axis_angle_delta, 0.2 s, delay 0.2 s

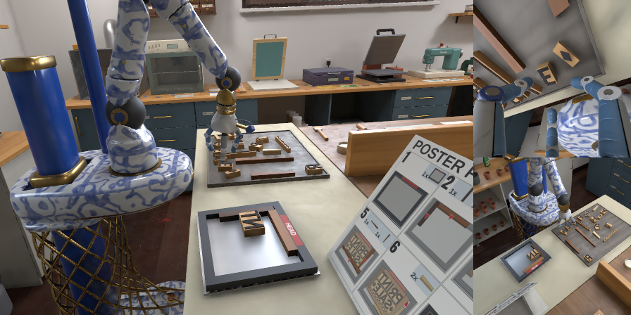R 335 57 85, -11 21 -97, -89 -45 0, 69, tips 0 -42 147, 37 21 147, -37 21 146. Base. Camera 298 -879 452, 8 92 -39, 99 -11 -4

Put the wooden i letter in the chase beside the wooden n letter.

position: -1.1 8.5 -0.3; rotation: 0.10 0.33 -0.94 31.1; gripper: 6.9; thumb: 0.0 0.0 0.0; index: 0.0 0.0 0.0; middle: 0.0 0.0 0.0
